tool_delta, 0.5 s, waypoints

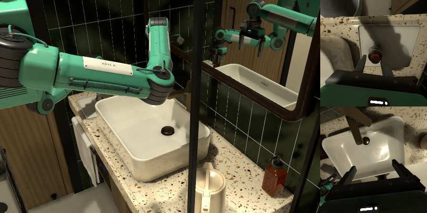R -15 567 1182, 0 100 0, 41 0 -91, 110. L -363 833 1483, 0 100 0, -29 0 96, 44. Base. Camera 1746, -1 52 85, 100 3 0

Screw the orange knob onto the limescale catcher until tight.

R500500500 L498503500500500500500 B500500500
